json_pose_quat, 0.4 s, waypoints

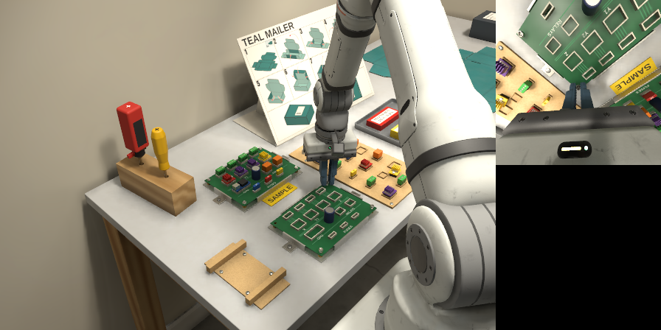R 478 -316 24, 0 0 -100, 62 79 0, 8. Base. Camera -37 409 715, 59 -55 -59, -70 -71 -4
{"arm": {"position": [0.478, -0.316, 0.024], "rotation": [0.001, 0.327, 0.945, -0.002], "gripper": 0.008}, "base": [0.000, 0.000, 0.000]}

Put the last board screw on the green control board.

{"arm": {"position": [0.478, -0.316, 0.023], "gripper": 0.023}}
